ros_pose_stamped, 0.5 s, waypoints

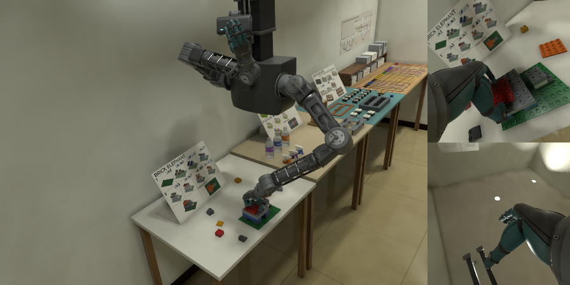R 396 159 1701, 11 -41 91, 63 73 25, 96, tips 15 -12 123, 21 106 124, 4 106 125, -13 107 122. L 337 178 831, 0 1 -100, -1 100 1, 34, tips 14 -13 110, 16 -78 108, 6 -45 63, -10 -43 56. Base. Camera 1350 999 1862, -62 -64 -44, -68 73 -11
right_pose: {position: {x: 0.3963, y: 0.1593, z: 1.7013}, orientation: {x: 0.180, y: 0.123, z: -0.320, w: 0.922}}
right_gripper: {position: 0.0960}
right_thumb: {thumb_x: 0.0150, thumb_y: -0.0120, thumb_z: 0.1231}
right_index: {index_x: 0.0211, index_y: 0.1056, index_z: 0.1242}
right_middle: {middle_x: 0.0040, middle_y: 0.1063, middle_z: 0.1253}
right_ring: {ring_x: -0.0125, ring_y: 0.1067, ring_z: 0.1216}
left_pose: {position: {x: 0.3370, y: 0.1776, z: 0.8310}, orientation: {x: 0.004, y: -1.000, z: -0.003, w: 0.001}}
left_gripper: {position: 0.0336}
left_thumb: {thumb_x: 0.0143, thumb_y: -0.0127, thumb_z: 0.1097}
left_index: {index_x: 0.0162, index_y: -0.0778, index_z: 0.1080}
left_middle: {middle_x: 0.0063, middle_y: -0.0449, middle_z: 0.0626}
left_ring: {ring_x: -0.0099, ring_y: -0.0434, ring_z: 0.0557}
base: {forward: 0.0000, left: 0.0000, turn_left: 0.000}

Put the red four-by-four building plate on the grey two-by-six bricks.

right_pose: {position: {x: 0.3963, y: 0.1591, z: 1.7013}, orientation: {x: 0.179, y: 0.122, z: -0.320, w: 0.922}}
right_thumb: {thumb_x: 0.0149, thumb_y: -0.0120, thumb_z: 0.1231}
left_pose: {position: {x: 0.3340, y: 0.1778, z: 0.8269}, orientation: {x: 0.003, y: -1.000, z: -0.003, w: 0.001}}
left_gripper: {position: 0.0182}
left_thumb: {thumb_x: 0.0151, thumb_y: -0.0223, thumb_z: 0.1086}
left_index: {index_x: 0.0170, index_y: -0.0705, index_z: 0.1067}
left_middle: {middle_x: 0.0063, middle_y: -0.0449, middle_z: 0.0625}
base: {forward: -0.0001, left: 0.0000, turn_left: 0.000}
